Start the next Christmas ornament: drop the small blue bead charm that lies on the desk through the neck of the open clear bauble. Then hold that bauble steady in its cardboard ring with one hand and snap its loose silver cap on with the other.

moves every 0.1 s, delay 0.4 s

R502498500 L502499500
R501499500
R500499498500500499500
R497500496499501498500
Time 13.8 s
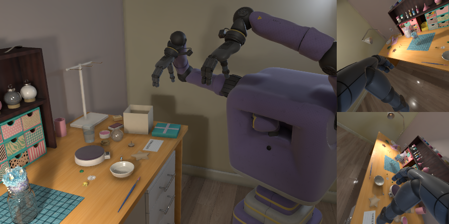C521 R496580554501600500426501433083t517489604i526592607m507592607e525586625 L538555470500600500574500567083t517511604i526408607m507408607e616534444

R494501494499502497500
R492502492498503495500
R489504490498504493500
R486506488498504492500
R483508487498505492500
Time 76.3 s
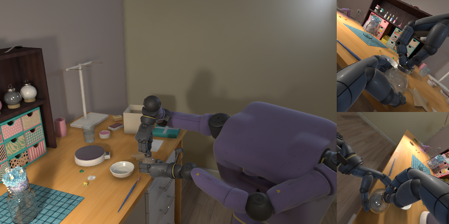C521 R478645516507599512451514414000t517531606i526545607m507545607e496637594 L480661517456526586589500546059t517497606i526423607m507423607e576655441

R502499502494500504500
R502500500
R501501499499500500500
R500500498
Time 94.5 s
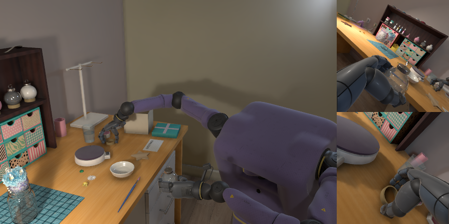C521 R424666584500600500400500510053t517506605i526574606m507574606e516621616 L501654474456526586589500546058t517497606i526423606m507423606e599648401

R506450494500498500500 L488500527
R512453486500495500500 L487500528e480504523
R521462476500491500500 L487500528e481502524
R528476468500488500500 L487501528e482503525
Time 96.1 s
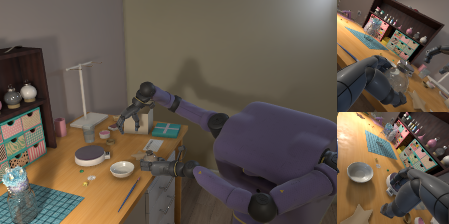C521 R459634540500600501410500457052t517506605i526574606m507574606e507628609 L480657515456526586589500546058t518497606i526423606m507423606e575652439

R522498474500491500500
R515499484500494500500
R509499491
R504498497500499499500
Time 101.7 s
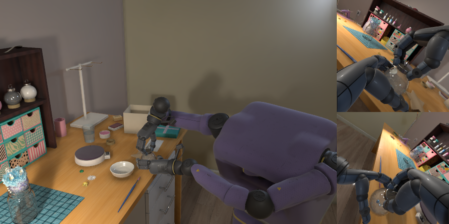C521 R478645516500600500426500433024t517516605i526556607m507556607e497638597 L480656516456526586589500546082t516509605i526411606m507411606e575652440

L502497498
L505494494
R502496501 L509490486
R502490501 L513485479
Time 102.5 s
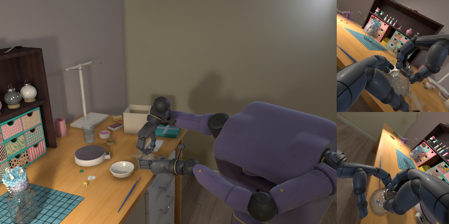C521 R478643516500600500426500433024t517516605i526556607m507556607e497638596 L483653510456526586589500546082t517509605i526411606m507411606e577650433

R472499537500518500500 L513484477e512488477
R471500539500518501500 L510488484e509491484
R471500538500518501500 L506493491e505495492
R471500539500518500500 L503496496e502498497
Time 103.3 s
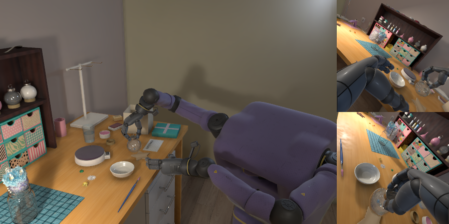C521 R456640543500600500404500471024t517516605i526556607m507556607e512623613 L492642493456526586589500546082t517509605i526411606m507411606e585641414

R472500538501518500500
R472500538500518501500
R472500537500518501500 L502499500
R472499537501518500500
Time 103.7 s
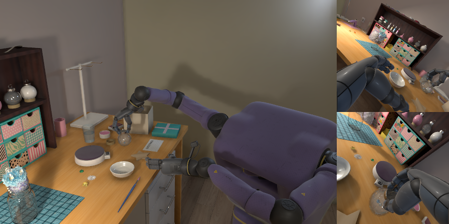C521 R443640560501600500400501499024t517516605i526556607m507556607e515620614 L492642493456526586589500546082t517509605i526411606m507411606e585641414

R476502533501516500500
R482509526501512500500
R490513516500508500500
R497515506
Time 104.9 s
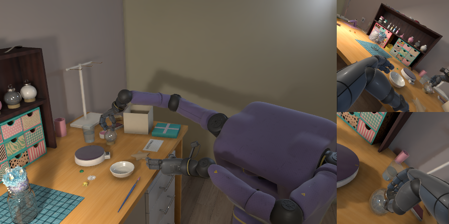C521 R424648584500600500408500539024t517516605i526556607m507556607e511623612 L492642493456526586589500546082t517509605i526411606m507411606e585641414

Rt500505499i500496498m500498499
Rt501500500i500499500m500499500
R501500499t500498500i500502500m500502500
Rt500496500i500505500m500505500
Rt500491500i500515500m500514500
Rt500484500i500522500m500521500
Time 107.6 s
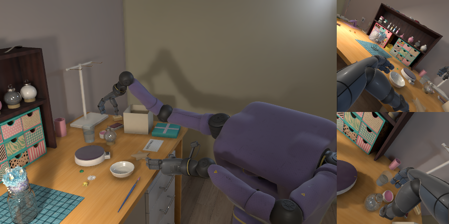C521 R428623583501600500408501539060t517502606i526578607m507578607e496633596 L492642493456526586589500546082t517509605i526411606m507411606e585641414

hold
hold
R502498500
hold
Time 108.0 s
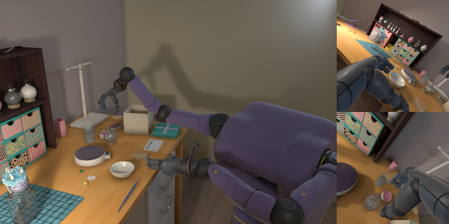C521 R428621582500600500408500539060t517502606i526578607m507578607e495632594 L492642493456526586589500546082t517509605i526411606m507411606e585641414

hold
hold
hold
hold
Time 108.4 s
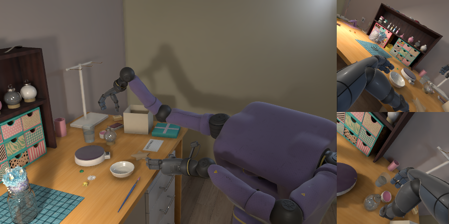C521 R428621582500600500408500539060t517502606i526578607m507578607e496632594 L492642493456526586589500546082t517509605i526411606m507411606e585641414

hold
hold
hold
hold
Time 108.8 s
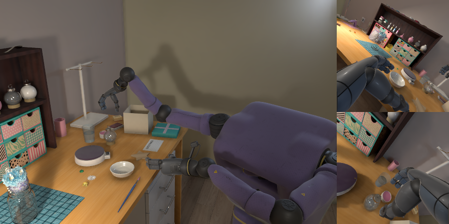C521 R428621582500600500408500539060t517502606i526578607m507578607e496632594 L492642493456526586589500546082t517509605i526411606m507411606e585641414

done
